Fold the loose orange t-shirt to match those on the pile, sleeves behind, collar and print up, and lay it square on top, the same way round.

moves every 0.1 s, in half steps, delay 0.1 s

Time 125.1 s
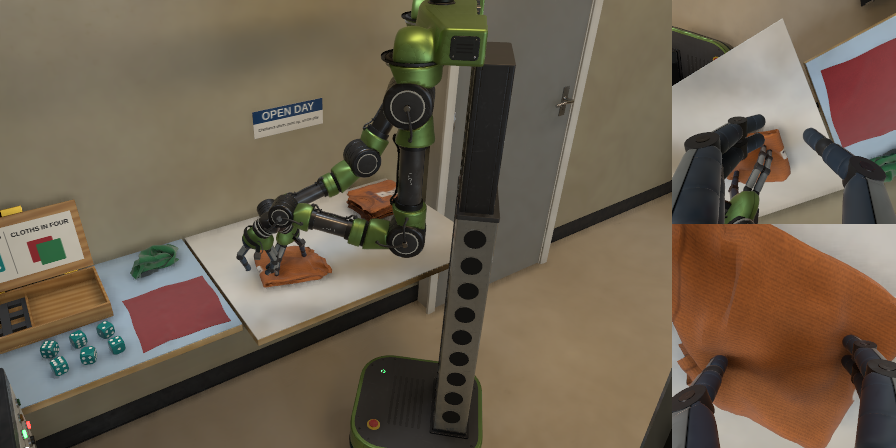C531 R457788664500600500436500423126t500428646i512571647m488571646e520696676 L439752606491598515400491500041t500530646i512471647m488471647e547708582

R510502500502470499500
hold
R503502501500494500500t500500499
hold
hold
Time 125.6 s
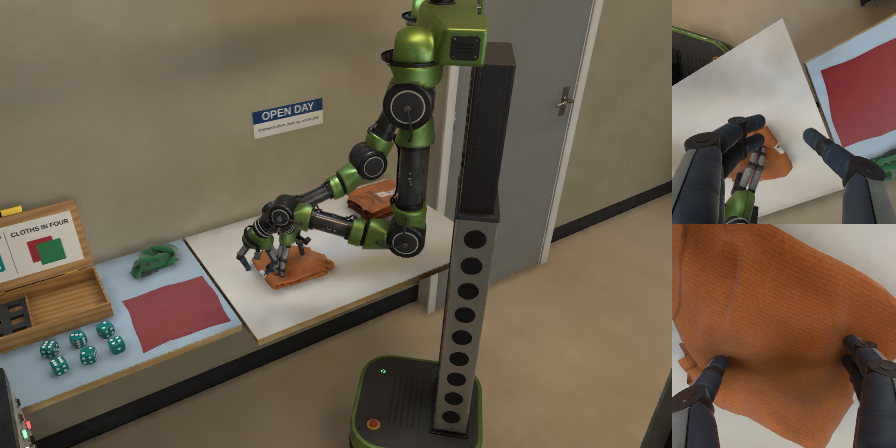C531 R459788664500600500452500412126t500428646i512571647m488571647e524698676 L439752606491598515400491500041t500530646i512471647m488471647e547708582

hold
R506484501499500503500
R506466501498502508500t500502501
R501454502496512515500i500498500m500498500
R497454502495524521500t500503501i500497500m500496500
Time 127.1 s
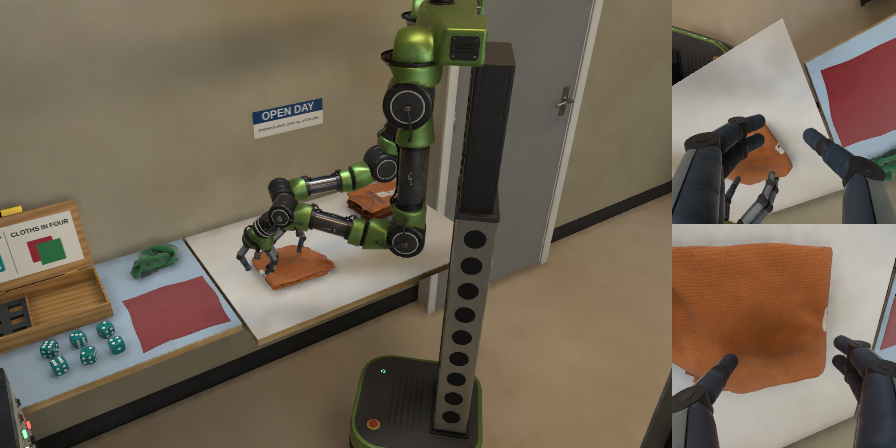C531 R453775664471596495416472454104t500440647i512561647m488561647e536703682 L439752606491598515400491500041t500530646i512471647m488471647e547708582

R488492501487540506500t500498499i500500499m500500499
R488494501485542503500t500505500i500496500m500496500
R487494502486542500500t500499499i500499499m500499499
R488494504486542497500t500507501i500495501m500495501
R487494502485542496500t500499499i500499500m500499500
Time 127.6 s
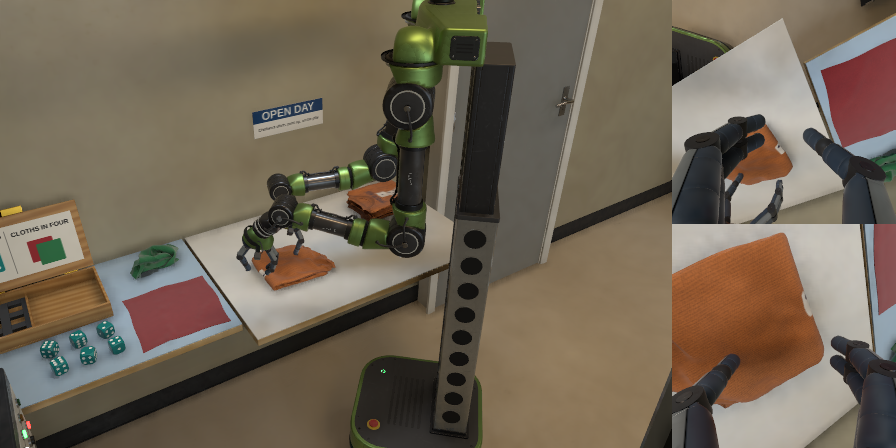C531 R450774664466594496407466486100t500442646i512559647m488559647e535703684 L439752606491598515400491500041t500530646i512471647m488471647e547708582

R487494502485542496500t500506500i500495500m500495500
R488494504485540496500t500498499i500500499m500500499
R488494504485540496500t500506500i500495500m500496500
R488496504487542495500t500499500i500500499m500500499
R488498504487542495500
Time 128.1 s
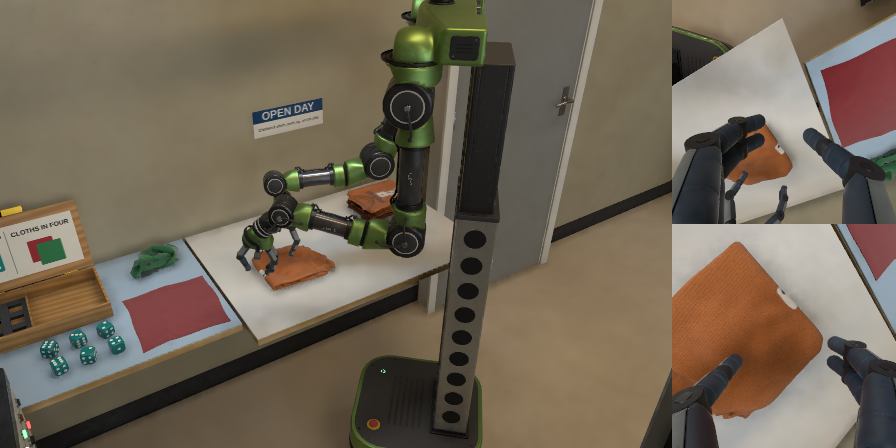C531 R446773665468595496407470519091t500446646i512554647m488555647e532702685 L439752606491598515400491500041t500530646i512471647m488471647e547708582

R487498502488542494500t500499500i500500499m500499500
R488498501489540495500i500499500
R493498500495528496500
hold
hold
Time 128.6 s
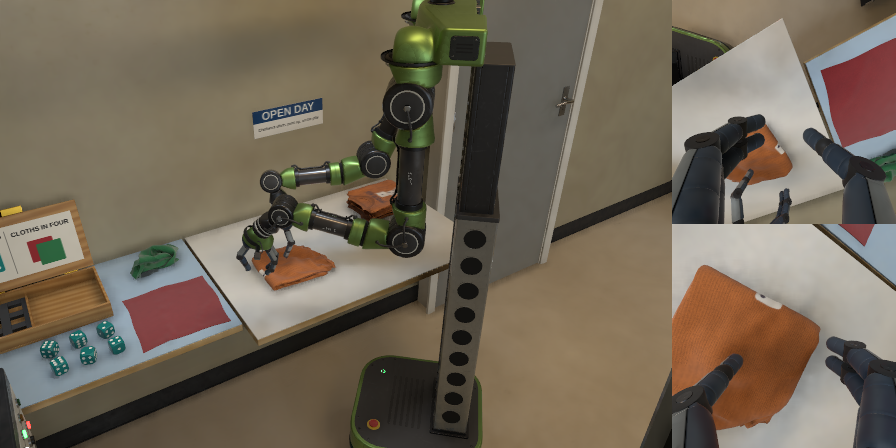C531 R444773665471596498415475546091t500445646i512553646m488553647e529701686 L439752606491598515400491500041t500530646i512471647m488471647e547708582

hold
R496496501496514498500t500501499i500499500m500499500 Lt500499500i500501500m500501500
R490496502492530496500t500504500i500495501m500496500
R485496503490540492500t500502500i500497501m500497500
R485498503492542491500t500507500i500493500m500494500
R487498502492542491500t500517499i500486500m500487500
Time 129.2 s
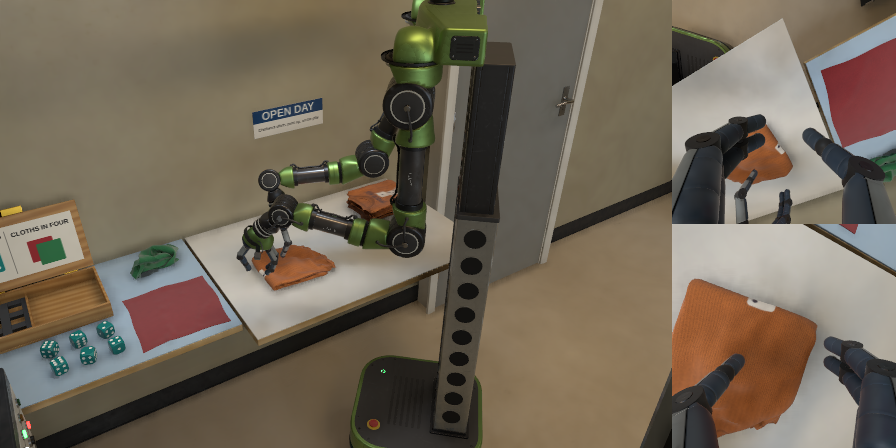C531 R442772665473596499422479559085t500448646i512550647m488551647e528701687 L439752606491598515400491500040t500529646i512472647m488472647e547708582

R487498502493544493500t500503500i500498500m500497500 L503500501
R487498502491544494500i500502500m500501500 L506506508499496498500
R488498504491542494500t500494500i500504500m500503500 L508514519498492497500t500501500i500499500m500499500
R488498504491542494500t500498500 L509518528498490497500
R488498504492542491500 L509520530496490498500
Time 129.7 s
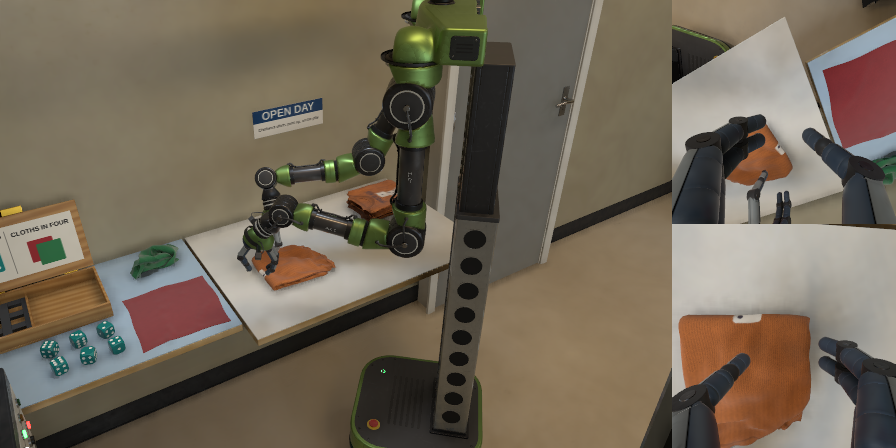C531 R439772666479598501445488582076t500453646i512546647m488546647e525699687 L440754607491599514400491498040t500529646i512472647m488472647e546708582

R487498502492542491500t500506500i500496500m500496500 L509520530496490498500
R487498502493542493500t500503500i500497500m500497500 L509520530496488498500
R488498501493544493500t500507500i500495500m500494500 L508520529498488497500
R490498502493544493500t500515498i500488499m500487499 L508522529498488497500
R490498502491542494500t500503500i500497500m500497500 L508520529498490497500
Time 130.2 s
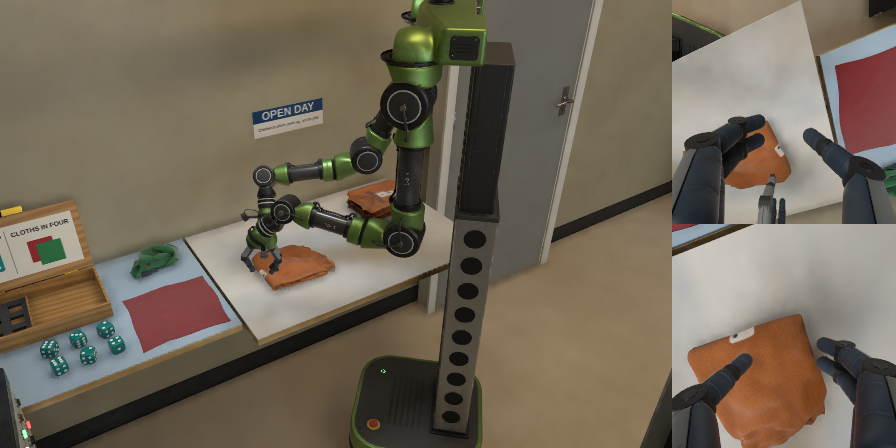C531 R435772666486599501473496596069t500457646i512543647m488543647e523699688 L441758613492599511401494490041t500530646i512471647m488471647e545708582

R490498502491542494500 L509520530496490498500
R488498501493542493500i500503500 L509520530496488498500
R490498500494544495500t500498500i500500499m500501500 L511520529495488496500
R490500500497544495500i500499500m500499500 L509520528497488495500
R493502500498544497500t500502500i500497500m500497500 L509520528498490497500t500501500i500499500m500499500
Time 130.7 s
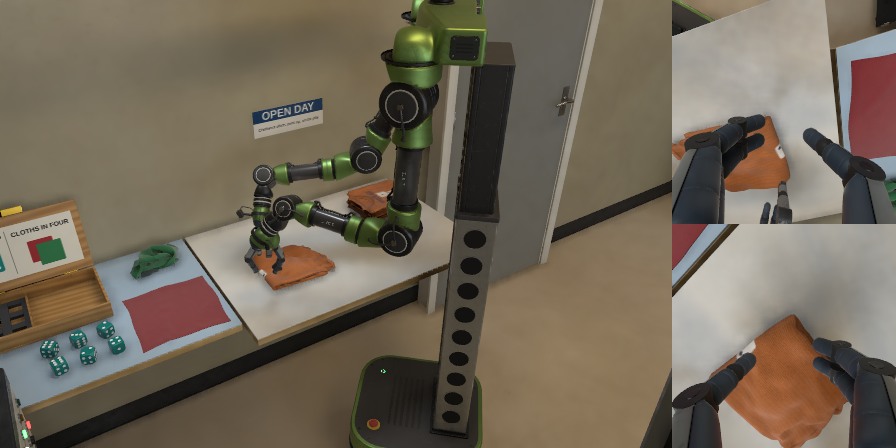C531 R433772667492600499506502600062t500460646i512539646m488539647e523698689 L443763620494600507402496481041t500530646i512471647m488471647e542708583

R491502501498542497500t500506499i500496500m500496499 L508520529498490497500
R493502500498544497500t500503500i500497500m500497500 L508520529496488498500
R493504500499544496500t500506499i500495499m500495499 L509522530496488498500
R493504500499544496500t500513498i500489499m500489499 L508520529498488497500
R491506501499544496500t500503500i500498500m500498500 L508520529498490497500
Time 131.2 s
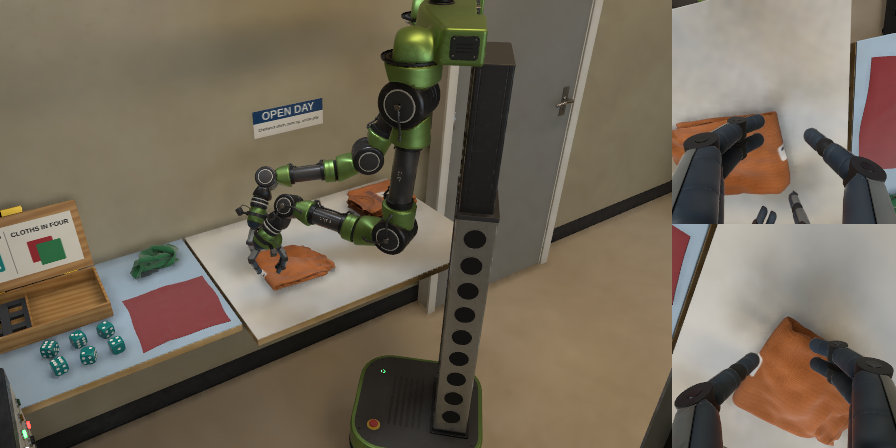C531 R431773667495600499539503592053t500465645i512535646m488535646e525699688 L444768626496600504404497473043t500531646i512471647m488471647e539708586

R493506500498544497500t500508499i500494500m500494500 L509520528497490495500
R493506500499544498500t500495501i500502501m500502501 L509520528495490496500
R494506499499542498500t500498501i500501501m500501501 L509520530496488498500
R494506499499542496500i500501500m500501500 L508522529496488498500
R494506499499540496500 L508520529498488497500
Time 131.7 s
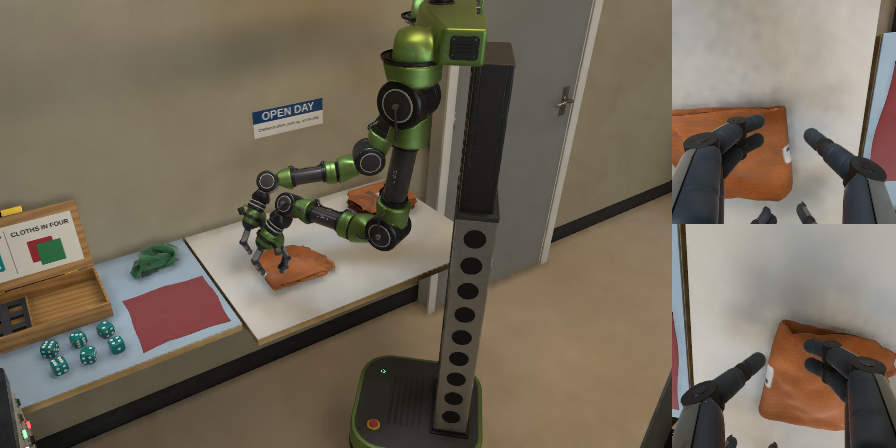C531 R429775667498600500565502576041t500471645i512529646m488530646e526700687 L446772632499600502406499466043t500531646i512471647m488471647e534708589

R494504499499530498500 L505512518
hold
hold
hold
hold
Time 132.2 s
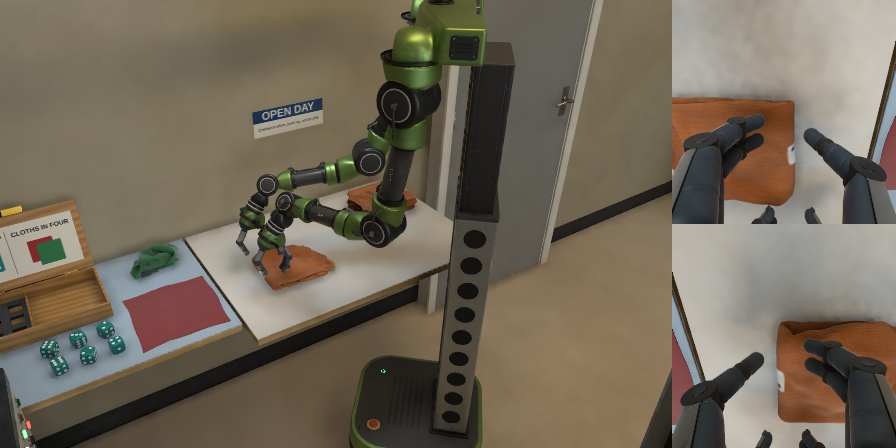C531 R427776667500600499580501559043t500469645i512530646m488530646e525700687 L447776636500600500408500460043t500531646i512471647m488471647e531707592

R503498501
R503500501 L503502501
R504510502502500496500 L501510502501500497500
R505520504504500495500 L502520503502500496500
R506526505505500494500 L502528503504500495500
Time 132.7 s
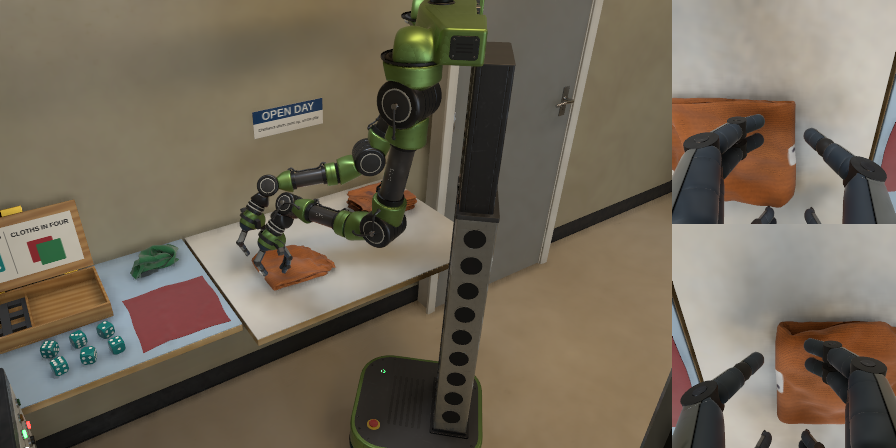C531 R428777667501600500580500559043t500469645i512530646m488530646e525700687 L447777636501600500408501460043t500531646i512471647m488471647e531707592

R509530506505500494500 L505532504504500495500
R508530504504500492500 L503532505504500495500
R508528504504500492500 L503528505504500495500
R505520504 L502520503502500496500
hold
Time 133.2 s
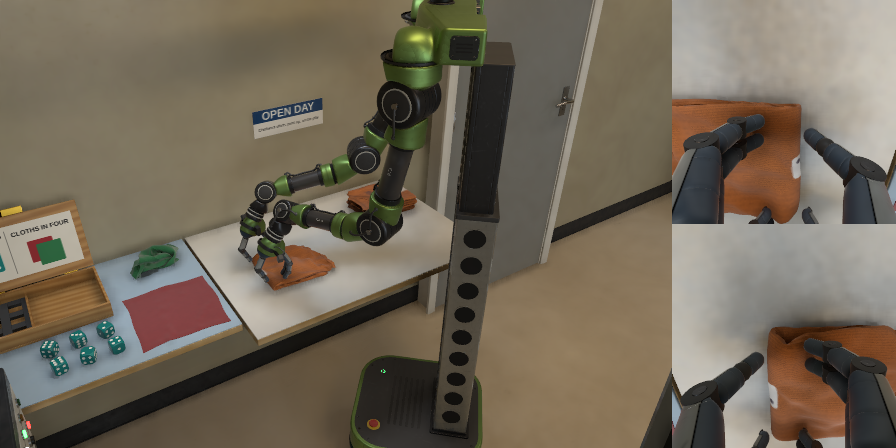C531 R429784668506600503580493559043t500469645i512530646m488530646e521697686 L447784637505600503408506460043t500531646i512471647m488471647e529707593

hold
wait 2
R503500501 L502502499
R502506499 L502506499
R502510499501500502500 L502510499
R502512499 L502512499
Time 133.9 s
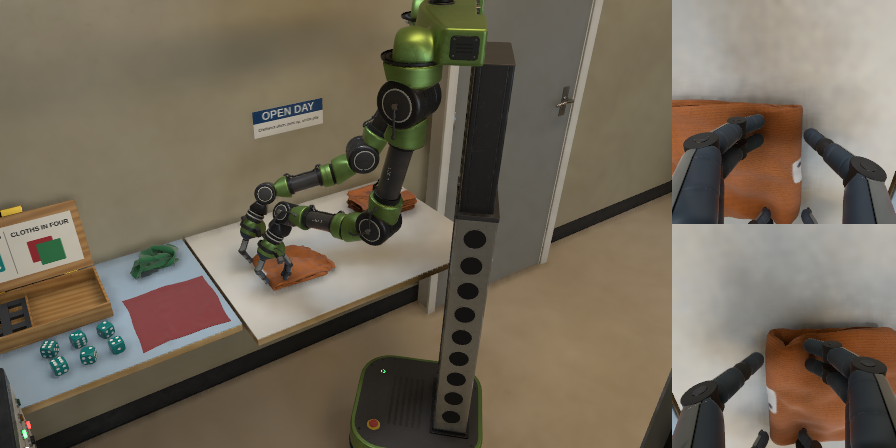C531 R429785669507600504580492559043t500469645i512530646m488530646e520697686 L447785637506600503408507460043t500531646i512471647m488471647e528707594

R502512499 L502512499
R502510499 L502510499
hold
hold
R503498501 Li500499500
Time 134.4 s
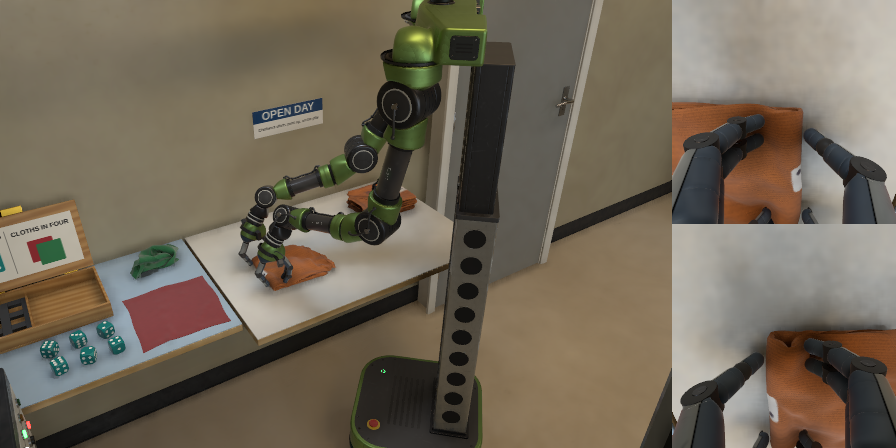C531 R429787668506600504580493559043t500469645i512530646m488530646e519696686 L447788637506600503408507460043t500531646i512471647m488471647e528707594

hold
hold
R503500501 L503500501
R502502499 L503502501
R502504499 L503504501
R502504499498500501500 L503506501
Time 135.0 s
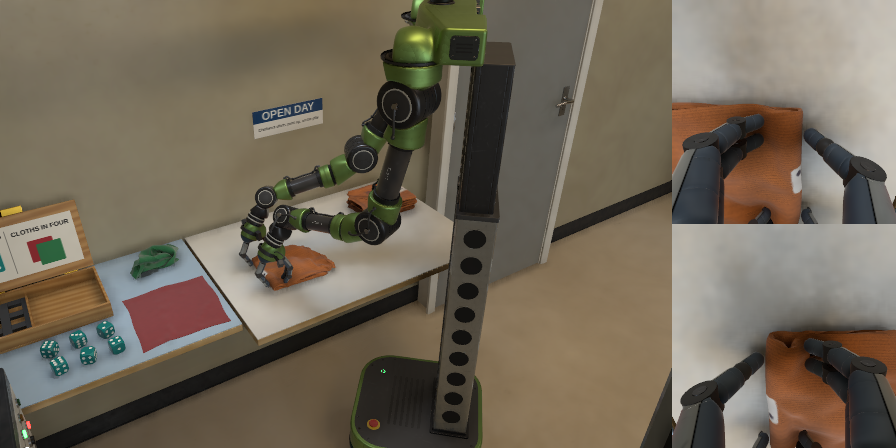C531 R429788668506600504580493559043t500469645i512530646m488530646e519696686 L447788637506600503408507460043t500531646i512470647m488471647e528707594

R503504501 L503506501i500499500
R503506501i500500501m500500501 Li500499499m500499500
R503506501 L502502499
L502502499
R503502501 L502504499m500499500
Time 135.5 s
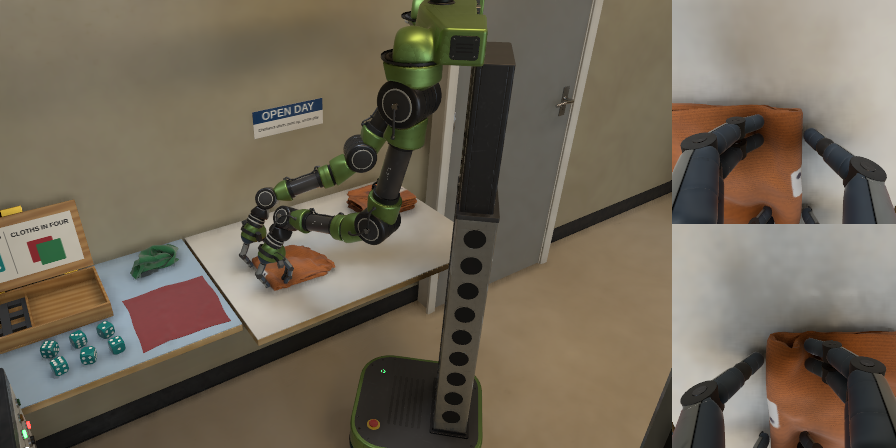C531 R429789668506600504580493559043t500469645i512530647m488530647e518696686 L447789637506600503408507460043t500531646i512470646m488471647e528706594

R503502501
L503504501500500500500i500499501
R503504501
Lm500498500
Rm500501500
Li500498501
hold
Ri500501500 Lm500498501
Rm500501501 L502502499i500498501
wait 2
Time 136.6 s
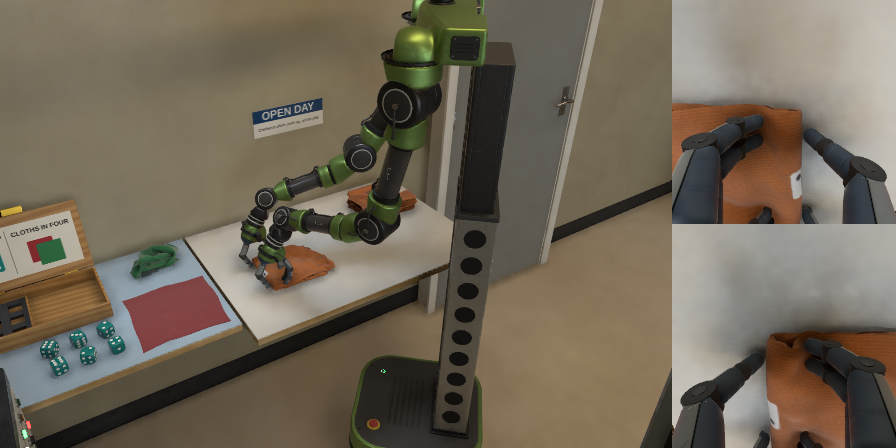C531 R429789668506600504580493559044t500469645i512530647m488530646e518695686 L447789637506600504408507460044t500531646i512470647m488470646e527706594

hold
Rt500502500i500498500m500499500 Lt500498499i500501500m500501500
R506502501t500508498i500494499m500494499 L506504501t500492498i500505499m500505499
R507502503t500501500i500499500m500499500 L507502503t500499500i500501500m500501500
R508502504t500510497i500491498m500491498 L508502502t500491498i500508499m500507499
R508502504t500520493i500483495m500483496 L507502503t500480493i500516496m500516496
Rt500531486i500475491m500475492 L507502503t500469486i500525492m500525492
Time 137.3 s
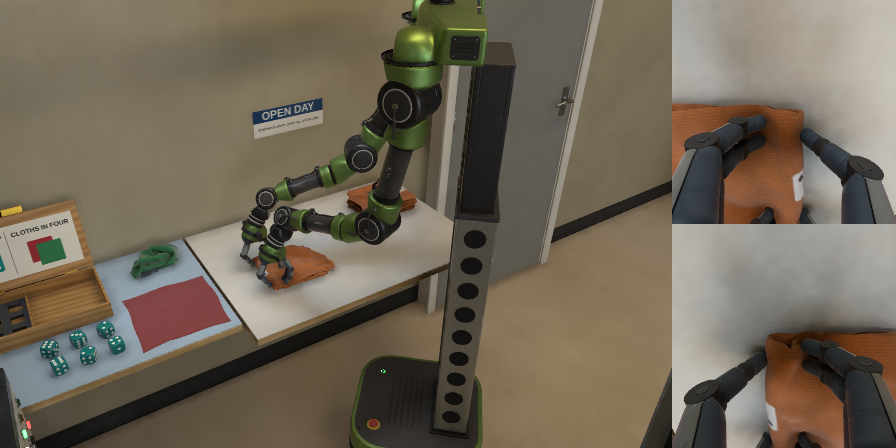C531 R430789669506600504580493559031t500476644i512525646m488525645e518696686 L448789638506600503408507460033t500524644i512475646m488474645e528706594

R507502503t500525488i500478492m500478492 L507502503t500474487i500523492m500523492
R507502503t500514494i500486496m500485495 L507502500t500485494i500516495m500515496
R508502504t500507499i500492499m500490498 L507502500t500493499i500510498m500509499
R508502504t500504501i500494500m500493500 L507502500t500496501i500506500m500506500
R508502504t500508498i500492498m500491498 L508504502t500493498i500508498m500507498
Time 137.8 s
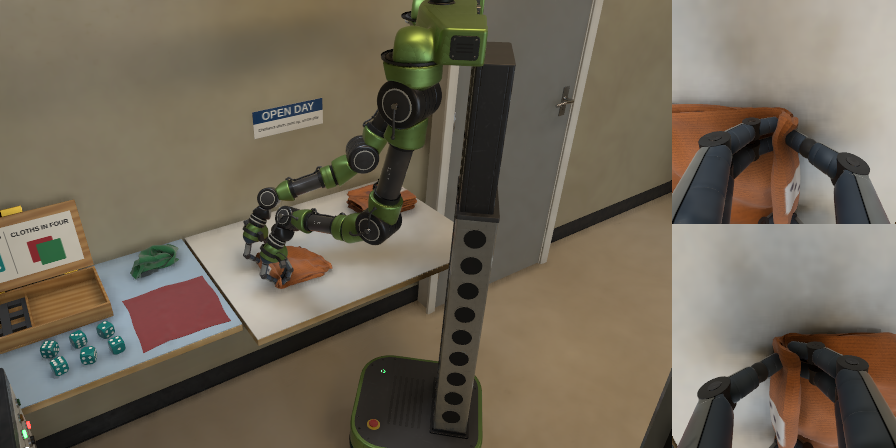C531 R431789670506600503580493559004t500491640i512512643m488513643e520697686 L449789638506600504408507460004t500509640i512487643m488487643e528707594

R508504504t500507498i500493498m500492498 L510504500t500494499i500507499m500506499
R508504504t500510497i500491497m500490497 L510504500t500491497i500509498m500508498
R509504506t500509497 L510504500i500509497
R509504506t500516492i500485494m500484494 L510504500t500483492i500515494m500515494
Rt500519490i500483493m500482492
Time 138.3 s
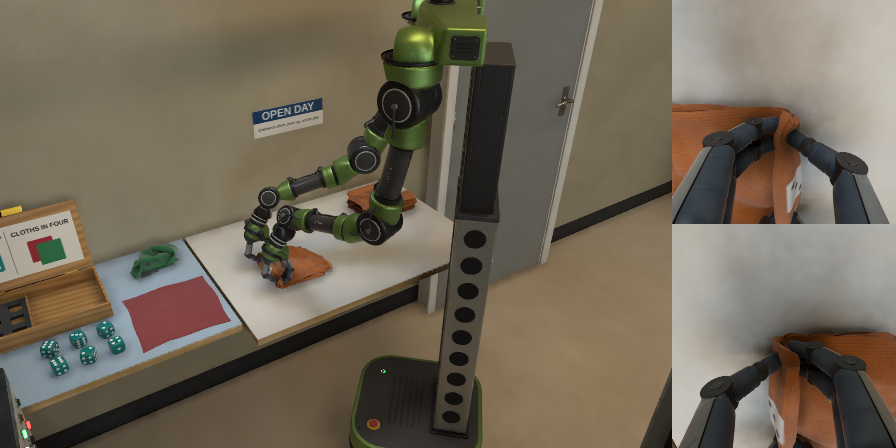C531 R432789670505600503580494559004t500491641i512512644m488512645e521697687 L450789639506600504408507460004t500509641i512488645m488488644e529707594

R508504504t500520489i500482492m500481491 Lt500479489i500518492m500518492
R507504503t500521489i500482492m500480491 Lt500478488i500519491m500518492
hold
Ri500482492 L506504498i500520491m500519491
Rt500521488i500481491
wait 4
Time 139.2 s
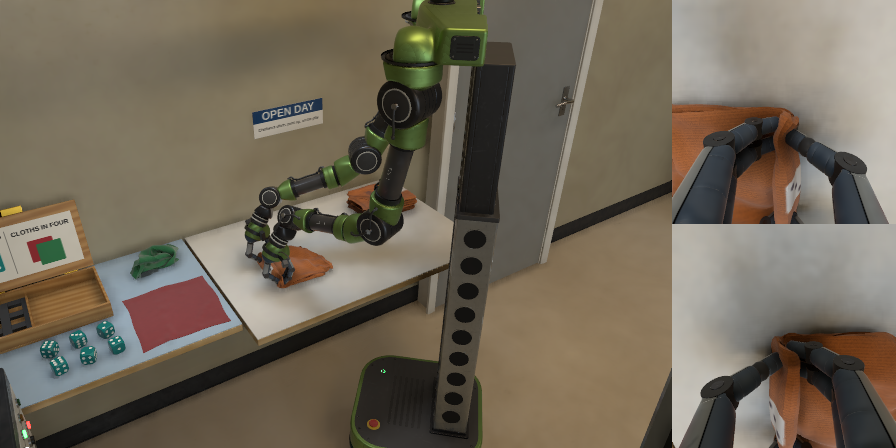C531 R432789670505600503580494559002t500492641i512511644m488512645e522698687 L451789639506600504408507460003t500508641i512489645m488489644e529707594

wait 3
R512486506499500503500 L512488504498500501500
R520470511498500504500 L521472510496500505500
R526458516497500507500 L529460514496500508500
R526452516496500508500 L530454516494500509500
R529452517494500509500 L530454516494500509500
R527452515494500509500 L529454517494500509500
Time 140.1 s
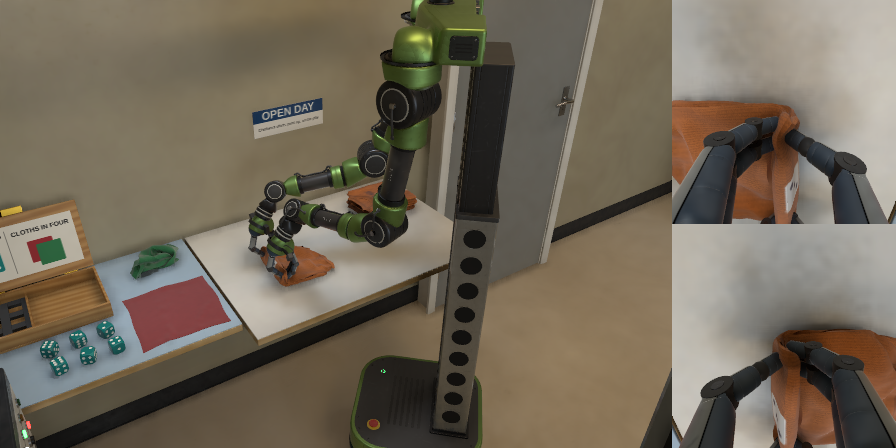C531 R435784672503600502580496559002t500492641i512510644m488512645e531702688 L454784641503600502408503460002t500508641i512489645m488489644e533708592

R529454517494500509500 L529456517496500508500
R529456517494502509500 L529456517496500508500
R530458518494500509500 L529456517496500508500
R530456518496500508500 L530456516494500509500
R531456517496500508500 L531456517494500509500
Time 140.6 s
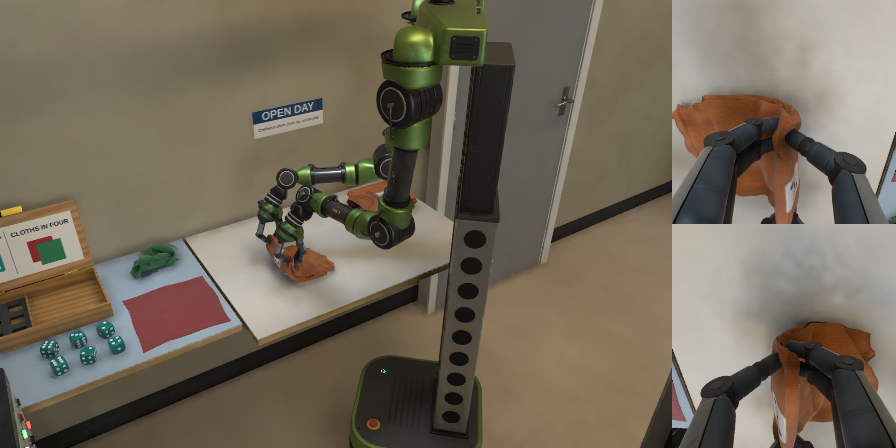C531 R441773676495600497580506559002t500491641i512510644m488512645e544706690 L460774645495600497408495460002t500508641i512489645m488489644e537708590

R530456516494500509500 L531456517494500509500
R530456516494500509500 L529456517494500509500
R529456517494500509500 L529456517494500509500
R529456517494500509500 L527456515494500509500
R529456517494500509500 L529456517494500509500
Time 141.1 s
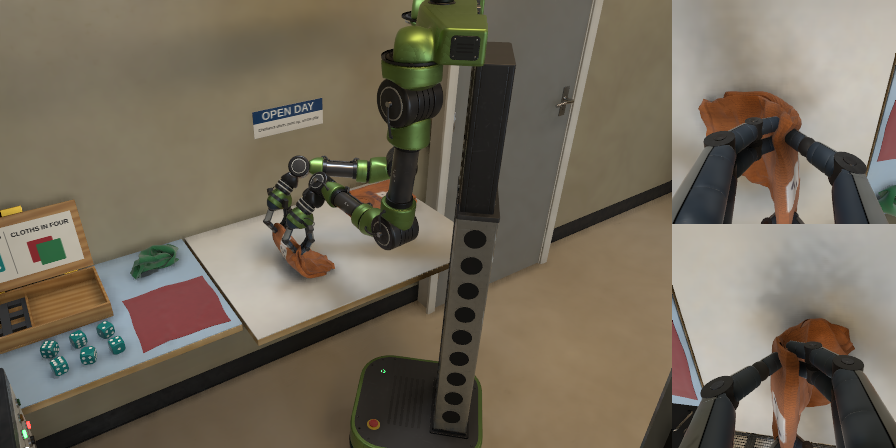C531 R447765679489599494580513559002t500491641i512510644m488512645e554708691 L466765648489599493409487461002t500508641i512489645m488489644e539708589

R527454515495500511500 L527454515494500509500
R527454515495500511500 L527454515494498509500t500478487
R527454515494500509500 L527454515494498509500
R527454515492500510500 L527454515492500510500
R525454515492500510500 L526454513492500510500
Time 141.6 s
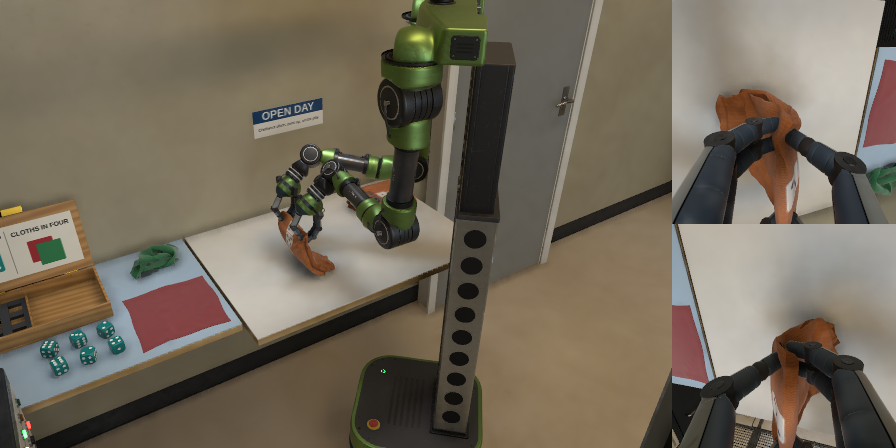C531 R453754683481598489578522558002t500491641i512510644m488512645e563708691 L472754652481598488410478461002t500508641i512489645m488489644e540708590

R526454513492500510500 L526452513492500510500
R524452513495500511500 L524452513495500511500
R525452512495500511500 L524452513494500512500
R524452513494500512500 L524452513494500512500
R524452513492500510500 L525452512492500510500
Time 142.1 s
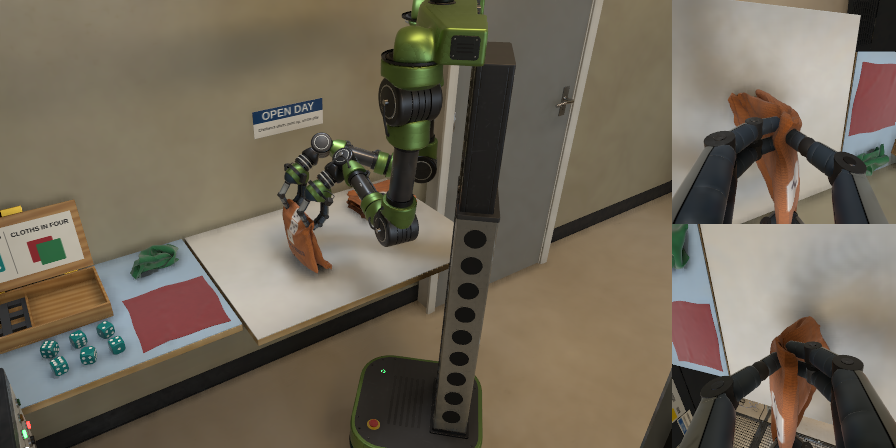C531 R458744686473595484576531557002t500491641i512510644m488511645e571708690 L477744655473595484413469463002t500508641i512489645m488489644e540708592

R522450511492500510500t500522487 L522452511492500510500
R521454510494500509500 L521454510494500509500
R515468507496500508500 L515468507496500508500
L508482502
hold
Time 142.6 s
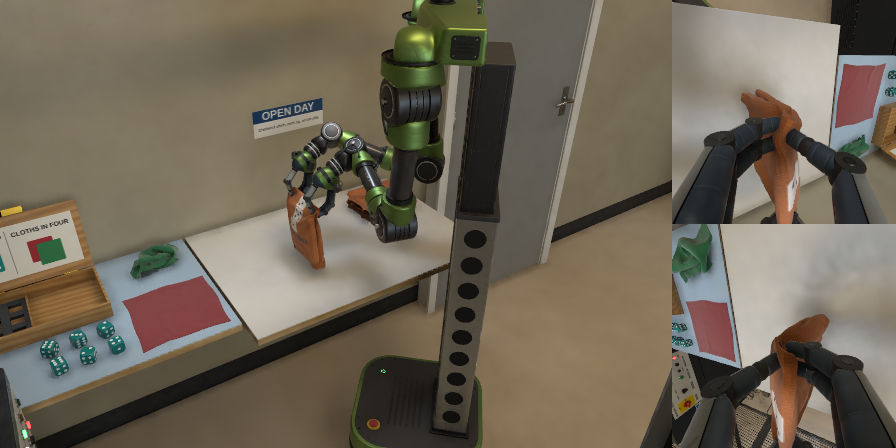C531 R462734689466592480573540555002t500491642i512510644m488511645e576708688 L481734658466592479415461465002t500508641i512489645m488489644e540708595

hold
hold
hold
hold
R503498498
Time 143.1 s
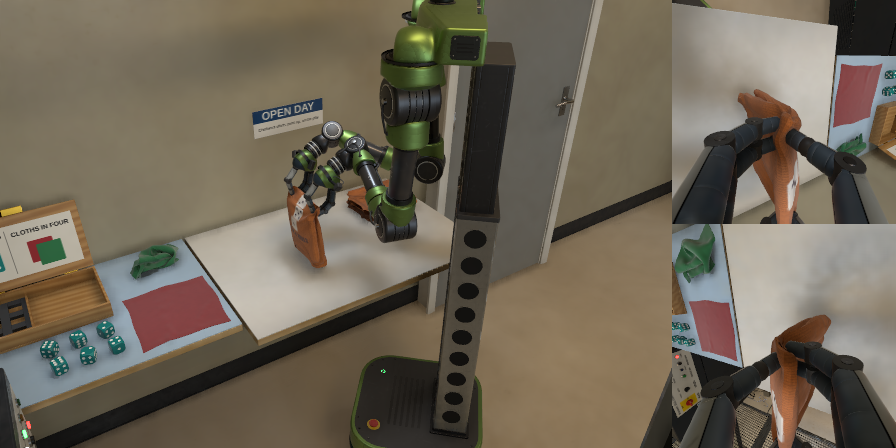C531 R462733689465591479573540555002t500491642i512510644m488511645e576708688 L481733658466592479415460465002t500508641i512489645m488489644e540708595

hold
hold
L502498496
hold
hold
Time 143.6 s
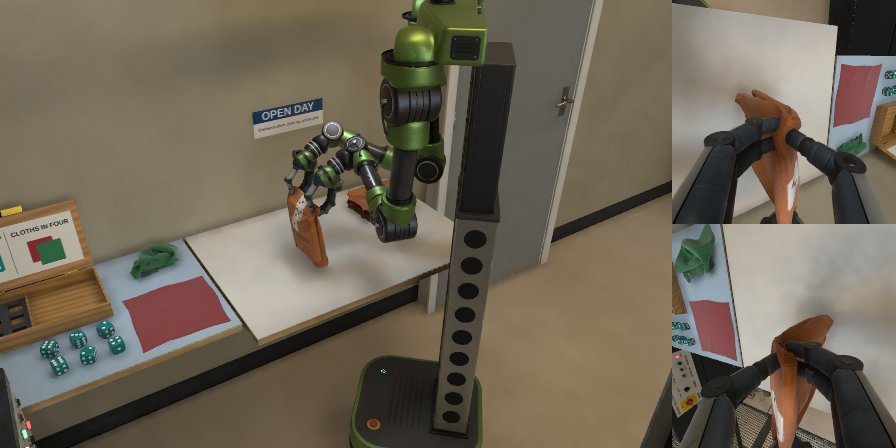C531 R462733689465591479573540555002t500491642i512510644m488511645e576708688 L481733657466592479415460465002t500508641i512489645m488489644e540708595

L503500498
hold
hold
hold
hold
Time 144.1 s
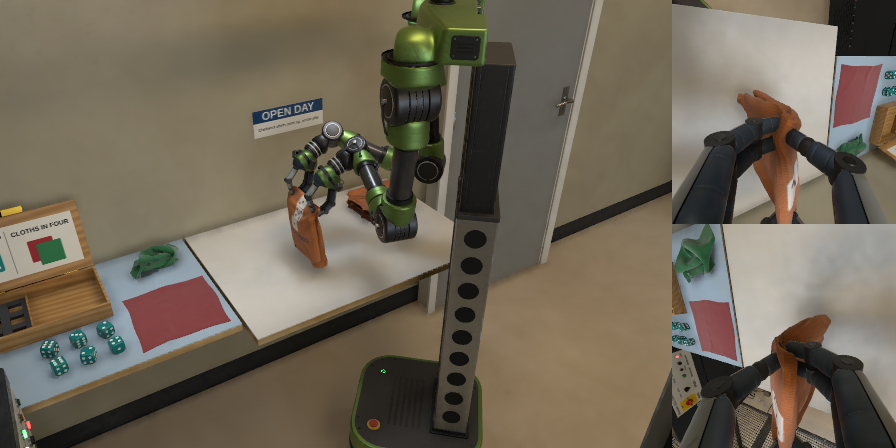C531 R462733689465591479573540555002t500491642i512510644m488511645e576708688 L481733657466591479415460465002t500508641i512489645m488489644e540708595

hold
hold
hold
hold
hold
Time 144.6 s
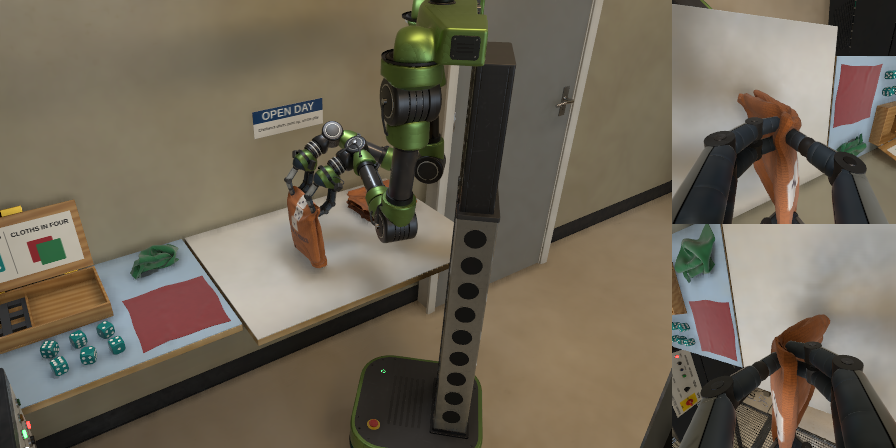C531 R462733689465592479573540555002t500491642i512510644m488511645e576708688 L481733657466592479415460465002t500508641i512489645m488489644e540708595

hold
hold
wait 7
R501498497
L501498497
R499498496 L498498497 B499499500
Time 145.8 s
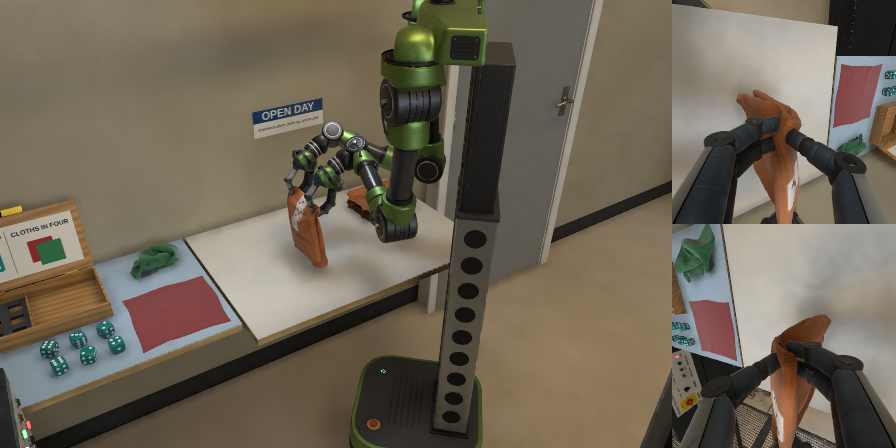C531 R462733689465592479573540555002t500491642i512510644m488511645e576708688 L481733657466592479415460465002t500508641i512489645m488489644e540708595

R498498497 L497498495 B498498500
R497498495 L497498495 B497498500
R495498496 L497498495 B497498500
R494498495 L494500495 B497497500
R491498494 L492500491 B496497500
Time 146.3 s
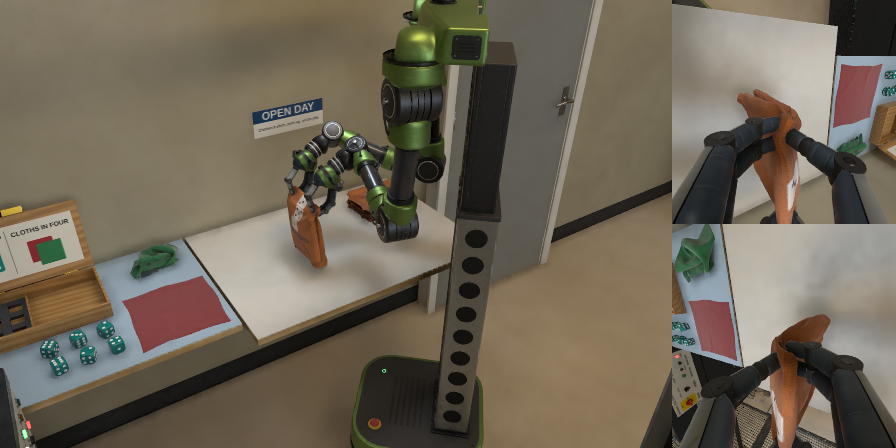C531 R463733689466592479573540555002t500491642i512510644m488511645e576708689 L481733657466592479415460465002t500508641i512489645m488489644e541708595

R488498494 L490500492 B495496500
R487498492 L489498491 B495496500
R488498489 L489498491 B495495500
R486498490 L486498490 B494495500
R485498489 L485498489 B493494500
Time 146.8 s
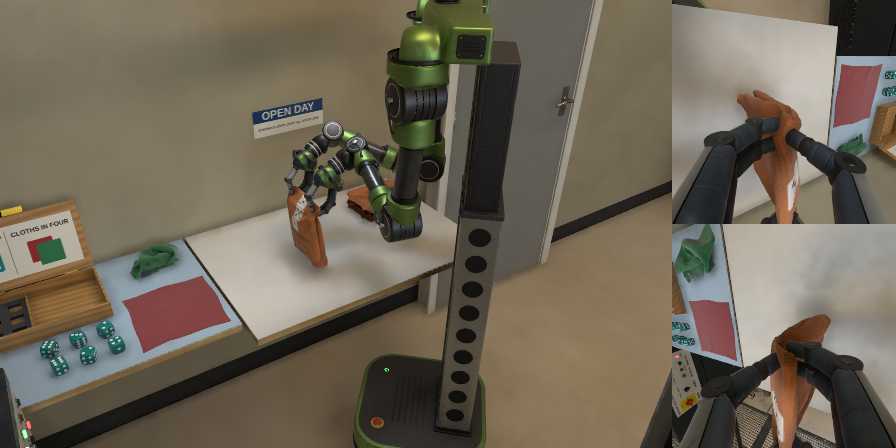C531 R463733689465592479573540555002t500491642i512510644m488511645e577708691 L481733657466592479415460465002t500508641i512489645m488489644e543708596

R482498488 L482498488 B492494500
R481498486 L481498486 B492494500
R481498486 L481498486 B492494500
R479498488 L480500485 B492493500
R476498487 L477500484 B491492500
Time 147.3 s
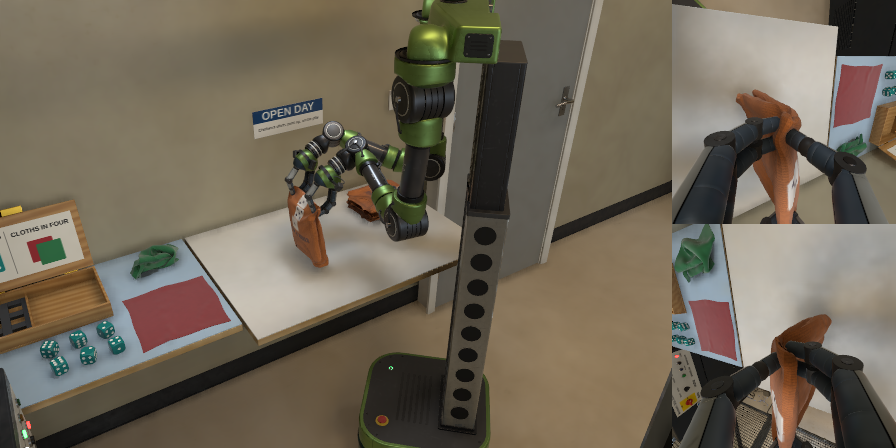C531 R463733689466592479573540555002t500491642i512510644m488511645e578708695 L482733657466592479415460465002t500508641i512489645m488489644e548708598

R475498485 L475498485 B490492500
R477500484 L475498485 B490492500
R476498483 L476498483 B490492500
R473498482 L473498482 B489491501
R470498482 L473498482 B489491501
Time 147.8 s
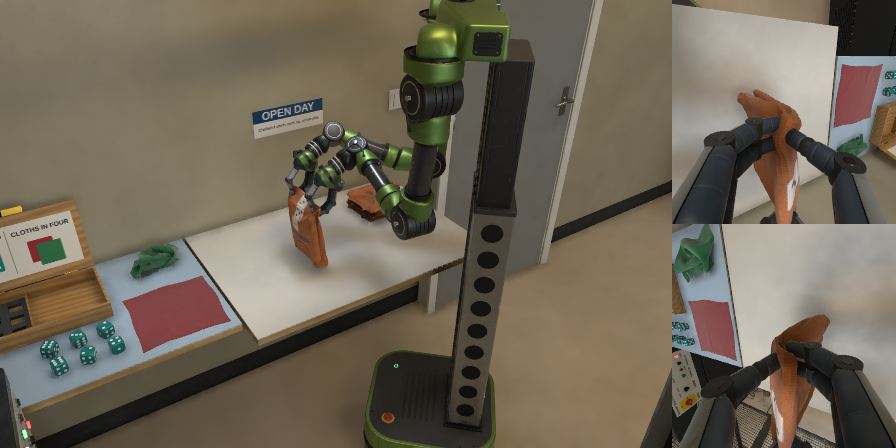C531 R463733689466592479573540555002t500491642i512510644m488511645e579708699 L482733658466592479415460465002t500508641i512489645m488489644e553708600

R470498482 L471498483 B489491500
R470498482 L470498482 B488491500
R470498482 L469500480 B487490500
R470496482 L469498480 B488490500
R469498480 L469498480 B488489500
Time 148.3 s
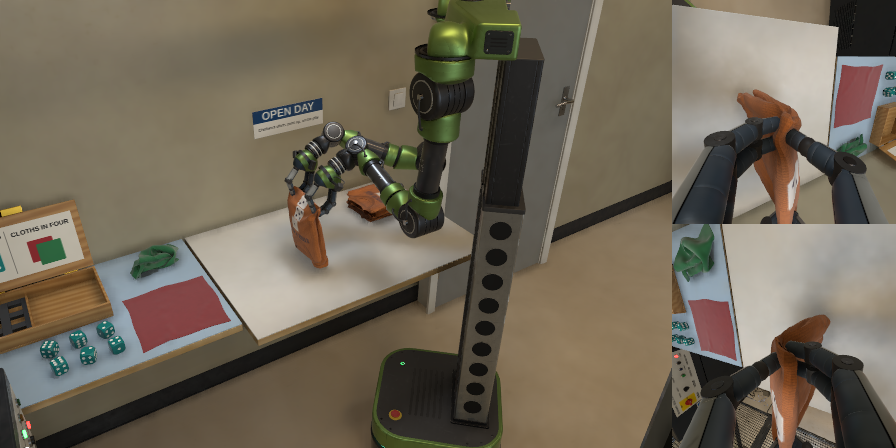C531 R463733689466592479573540555002t500491642i512510644m488511645e579708703 L482733657466592479415460465002t500508641i512489645m488489644e559708603

R466498480 L467498481 B487489500
R465500481 L466500480 B487489500
R467496481 L466498480 B487490500
R466498480 L467498477 B486489500
R465498478 L465498478 B486489500
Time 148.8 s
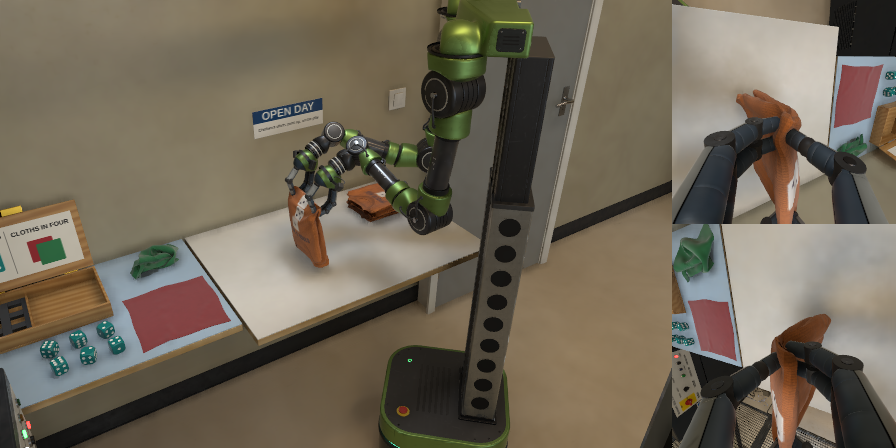C531 R463733689466592479573540555002t500491642i512510644m488511645e580707707 L482733657466592479415460465002t500508641i512489645m488489644e566708607

R466498480 L468498478 B486489500
R466496480 L466498480 B486489500
R464498479 L465500478 B486488500
R464498479 L464498479 B487488500
R464498479 L464498479 B486489500
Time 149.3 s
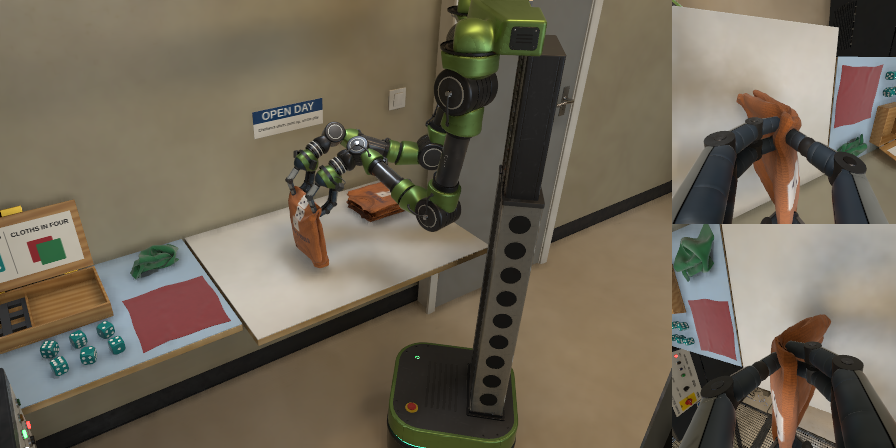C531 R464733689466592479573540555002t500491642i512510644m488511645e580706711 L482733657466592479415460465002t500508641i512489645m488489644e573708612

R464498479 L464498479 B486489501
R465496478 L465498478 B486489501
R468498478 L467498477 B486489500
R466498480 L465498478 B486489500
R466498480 L466498480 B487489500
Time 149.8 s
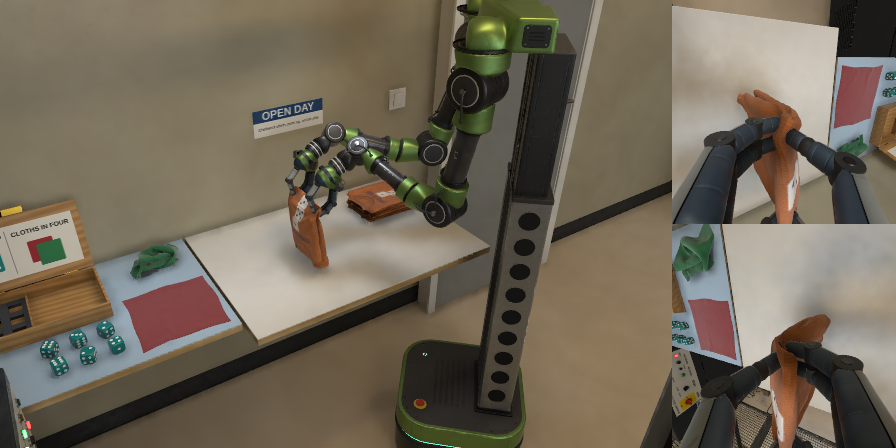C531 R463733688466592479573540555002t500491642i512510644m488511645e581703714 L482733657466592479415460464002t500508641i512489645m488489644e578707618

R464496479 L466498480 B487489500
R465498481 L465498481 B486489500
R466498480 L466498480 B486489500
R469496480 L469498480 B487489500
R469496480 L469498480 B488489500
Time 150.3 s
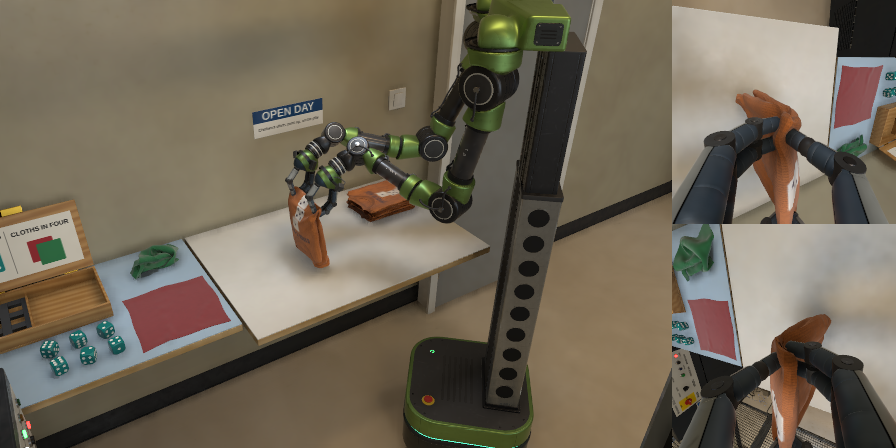C531 R463733688466592479573540555002t500491642i512510644m488511645e581700717 L482733657466592479415460464002t500508641i512489645m488489644e583707623

R467496481 L467498481 B488490500
R469500483 L467498481 B488490500
R469498483 L470498482 B488490500
R470498482 L472498481 B488491500
R471496483 L473498482 B488491500
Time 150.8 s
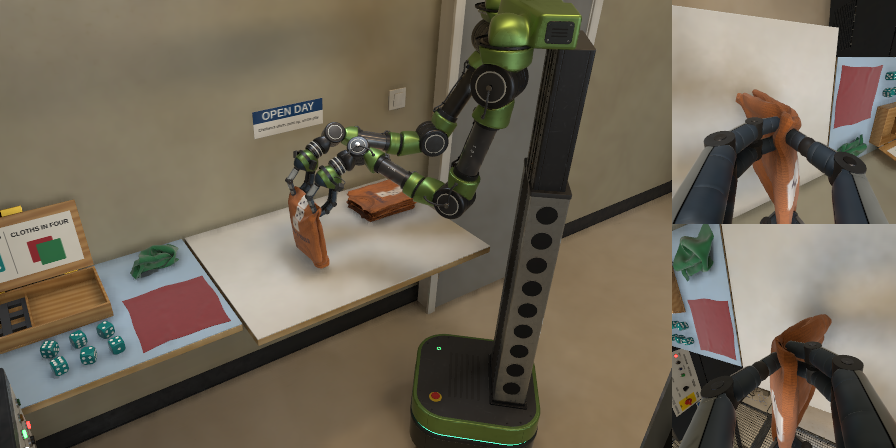C531 R463733688466592479573540555002t500491642i512510644m488511645e581697719 L482733657466592479415460464002t500508641i512489645m488489644e587706628

R473498482 L473498482 B489491500
R474498484 L474498484 B489491501
R474498487 L474498487 B490492500
R475498485 L474498484 B490492500
R478496486 L475498485 B491492500
